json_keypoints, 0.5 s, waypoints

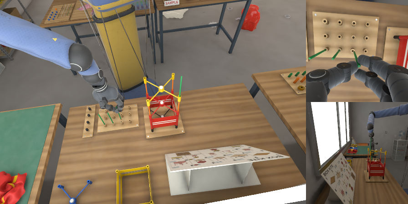R 616 -355 183, -1 11 -99, 42 90 9, 0, tips 0 -9 176, 15 10 178, -15 6 177. Base. Camera 1150 -404 869, -54 27 -80, 53 85 -7
{"arm": {"points": [617.5, -367.7, 302.2, 611.6, -364.1, 182.0, 620.0, -346.0, 183.8], "thumb": [0.0, -9.0, 176.0], "index": [15.2, 10.3, 177.7], "middle": [-15.2, 5.5, 176.7]}, "base": [0.0, 0.0, 0.000]}

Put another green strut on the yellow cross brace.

{"arm": {"points": [636.8, -292.4, 474.7, 630.3, -288.9, 354.5, 638.7, -270.8, 356.3], "thumb": [0.0, -5.2, 174.3], "index": [15.2, 5.8, 175.9], "middle": [-15.2, 5.0, 176.6]}}
